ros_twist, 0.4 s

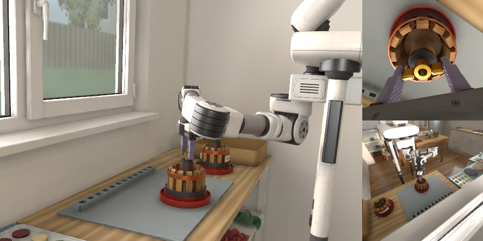R 593 -4 187, 0 0 -100, -68 73 0, 60. Base. Camera 147 1206 494, 36 -92 -14, -93 -37 5

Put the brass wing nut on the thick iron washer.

twist: {linear: {x: -0.001, y: 0.000, z: -0.001}, angular: {x: 0.00, y: 0.00, z: -0.05}}
gripper: {position: 0.072}
cmd_vel: {linear: {x: 0.000, y: 0.000}, angular: {z: 0.000}}
